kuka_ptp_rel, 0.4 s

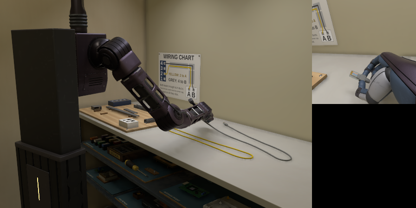R joints 26 26 -13 69 66 -32 14, 634 -202 900, 36 68 -63, 93 -33 17, 2, tips 15 27 90, 16 47 91, 6 37 53, -8 36 48, -18 35 43. Torso joints 736. Base. Camera -735 -927 1287, 79 58 -20, 59 -81 0

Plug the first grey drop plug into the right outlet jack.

PTP_REL {A1 -6.46, A2 0.51, A3 0.85, A4 18.25, A5 -19.35, A6 0.14, A7 6.75}
GRIP(0.0)
SET_thumb({thumb_x 0.2, thumb_y 0.0, thumb_z 0.6})
SET_index({index_x 0.1, index_y -0.1, index_z 0.7})
SET_middle({middle_x 0.0, middle_y 1.0, middle_z -1.2})
SET_ring({ring_x 0.1, ring_y 0.4, ring_z -1.2})
SET_little({little_x -0.2, little_y 0.9, little_z -1.2})
